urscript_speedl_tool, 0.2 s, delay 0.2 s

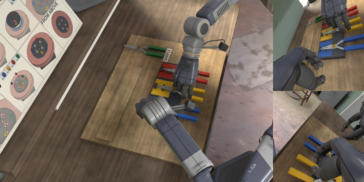R 139 1024 835, 0 100 0, -33 0 -94, 20, tips 15 29 124, 23 64 125, 6 64 125, -10 40 66, -21 39 58. L 10 993 689, 1 100 0, 20 0 -98, 21, tips 15 -29 124, 24 -64 125, 6 -65 126, -10 -41 66, -21 -39 60. Base. Camera 1094, -4 77 64, 100 5 0

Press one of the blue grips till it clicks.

speedl(in_tool([0.123, 0.139, -0.016, 0.00, -0.03, 0.28]), a=5) # right
rq_move(231) # right
set_thumb([0.001, 0.010, 0.000]) # right
set_index([-0.001, -0.019, 0.000]) # right
set_middle([0.000, -0.011, 0.000]) # right
set_ring([0.000, 0.000, 0.000]) # right
set_little([0.000, 0.000, 0.000]) # right
speedl(in_tool([0.056, 0.039, 0.029, 0.02, -0.03, -0.13]), a=5) # left
rq_move(232) # left
set_thumb([0.000, -0.005, 0.000]) # left
set_index([0.000, 0.015, 0.001]) # left
set_middle([0.000, 0.014, 0.001]) # left
set_ring([0.000, 0.000, 0.000]) # left
set_little([0.000, 0.000, 0.000]) # left
set_base([0.000, 0.000, 0.00])
